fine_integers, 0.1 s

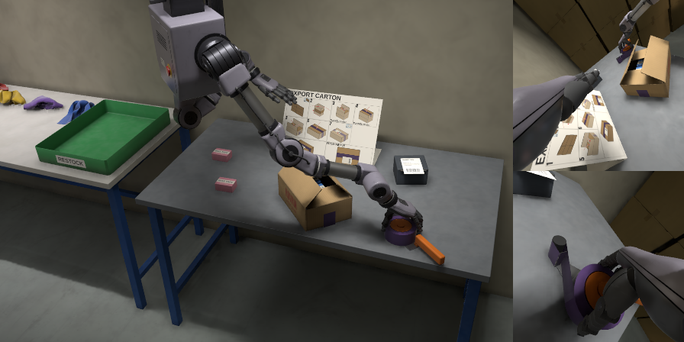R 538 -493 824, 0 0 -100, 98 -22 0, 96, tips 15 -13 122, 26 106 124, 5 103 126, -16 100 121, -38 96 106. L 346 154 1060, 8 -8 -99, -68 72 -11, 29, tips 55 -104 74, 30 -143 97, 5 -153 102, -20 -144 98, -45 -123 84. Base. Camera -442 -1720 2043, 30 79 -54, 92 -39 -7
53843,-49275,82386,-24535,-19576,49,9600,1474,-1330,12193,2603,10647,12400,500,10317,12561,-1554,9992,12129,-3847,9633,10616,34589,15358,106008,-11475,28750,-1541,2873,5528,-10414,7421,3025,-14279,9698,500,-15296,10195,-2008,-14448,9761,-4456,-12331,8414,0,0,0

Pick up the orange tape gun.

53850,-49278,82359,-24527,-19605,36,8897,1589,2533,12508,2442,8245,12890,500,8946,12597,-1454,9285,12230,-3815,9640,10639,34578,15363,106013,-11476,28752,-1539,2874,5439,-10434,7417,2974,-14278,9745,500,-15299,10190,-1982,-14407,9759,-4439,-12356,8411,7,-3,1
